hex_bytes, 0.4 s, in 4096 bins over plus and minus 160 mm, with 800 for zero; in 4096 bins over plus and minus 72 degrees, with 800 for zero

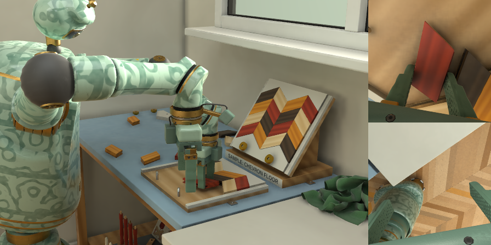R 5 413 985, 0 100 0, 13 0 -99, 110. L 65 593 1368, 0 100 0, 51 0 86, 43. Base. Camera 628, 0 29 96, 100 0 0

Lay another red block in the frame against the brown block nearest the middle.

80080080080080080000080081786F7FD7FB7FF79C800800800
